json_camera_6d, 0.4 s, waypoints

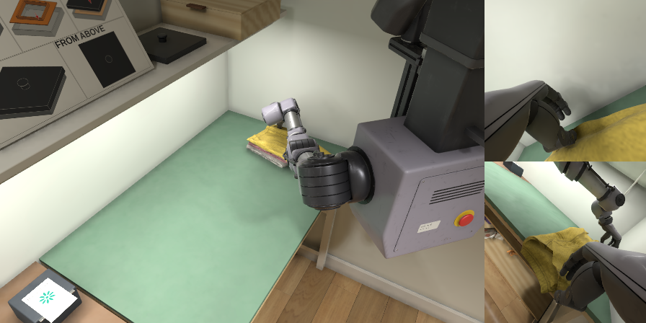R 428 24 1466, -20 75 64, -95 -31 7, 27, tips 15 26 125, 22 68 125, 5 68 125, -13 68 122, -33 69 109. L 167 -167 1643, 4 48 88, -30 85 -44, 27, tips 15 -23 124, 22 -65 125, 5 -65 125, -12 -66 122, -32 -66 109. Base. Camera 938, 1 -79 -61
{"right": {"position": [0.428, 0.024, 1.466], "rotation": [-0.245, 0.591, -0.769, -0.949, -0.307, 0.067], "gripper": 0.027, "thumb": [0.015, 0.026, 0.125], "index": [0.022, 0.068, 0.125], "middle": [0.005, 0.068, 0.125], "ring": [-0.013, 0.068, 0.122], "little": [-0.033, 0.069, 0.109]}, "left": {"position": [0.167, -0.167, 1.643], "rotation": [0.954, 0.240, -0.178, -0.296, 0.846, -0.444], "gripper": 0.027, "thumb": [0.015, -0.023, 0.124], "index": [0.022, -0.065, 0.125], "middle": [0.005, -0.065, 0.125], "ring": [-0.012, -0.066, 0.122], "little": [-0.032, -0.066, 0.109]}, "base": [0.000, 0.000, 0.000]}

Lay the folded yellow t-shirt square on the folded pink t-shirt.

{"right": {"position": [0.430, 0.013, 1.456], "rotation": [-0.245, 0.589, -0.770, -0.943, -0.328, 0.050], "gripper": 0.031, "thumb": [0.015, 0.023, 0.124], "index": [0.022, 0.071, 0.125], "middle": [0.005, 0.070, 0.125], "ring": [-0.013, 0.071, 0.122], "little": [-0.033, 0.071, 0.109]}, "left": {"position": [0.164, -0.179, 1.626], "rotation": [0.954, 0.240, -0.179, -0.296, 0.845, -0.445], "gripper": 0.032, "thumb": [0.015, -0.023, 0.125], "index": [0.022, -0.067, 0.126], "middle": [0.005, -0.067, 0.126], "ring": [-0.012, -0.068, 0.122], "little": [-0.032, -0.069, 0.109]}, "base": [0.000, 0.000, 0.000]}
